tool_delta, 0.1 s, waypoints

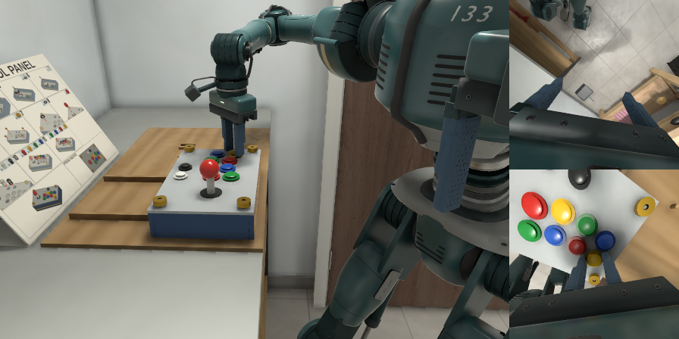R -49 316 797, 0 100 0, -62 0 79, 30. L 175 145 210, 0 100 0, 45 0 -89, 110. Base. Camera 401, -1 42 91, 100 1 0

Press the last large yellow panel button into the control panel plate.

R500500485501500499500 L500500500 B500501500
